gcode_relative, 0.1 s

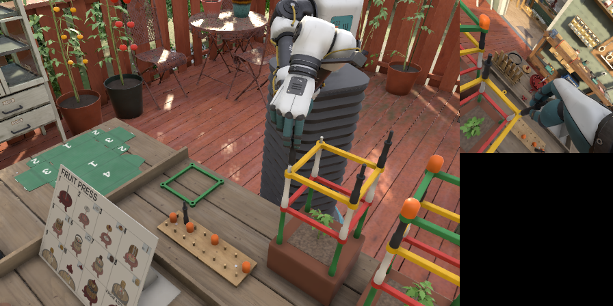R 566 -425 450, 2 -2 -100, 73 -68 2, 5, tips 14 36 124, 24 56 125, 6 57 125, -11 43 56, -22 42 51. Base. Camera 1103 -754 869, -76 26 -59, 32 95 0

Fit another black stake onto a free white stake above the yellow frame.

G91 G1 X-0.5 Y-0.2 Z-1.7 A-0.6 B0.0 C0.0 S0.0
